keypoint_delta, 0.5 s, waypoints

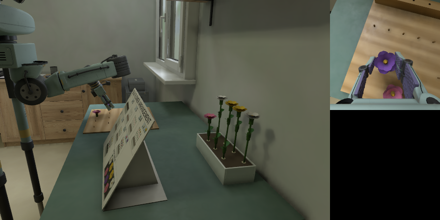R -353 401 1314, 42 88 22, 47 0 -88, 48. Base. Camera 465, 1 31 95, 100 -2 0

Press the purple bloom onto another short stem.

R643423381498499496495500515 B500500500
